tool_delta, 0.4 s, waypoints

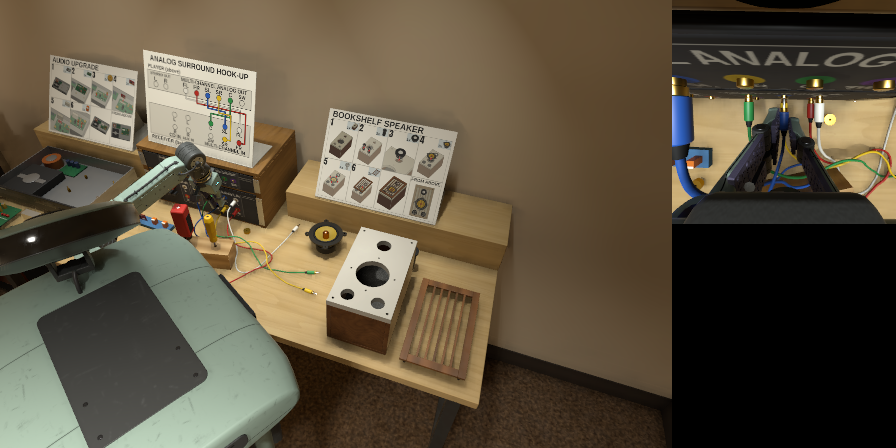R -400 1003 1186, 11 95 29, 94 0 -34, 11. Base. Camera 1921, 0 68 73, 100 -1 0

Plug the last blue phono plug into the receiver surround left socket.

R505500501500500500489 B500500500
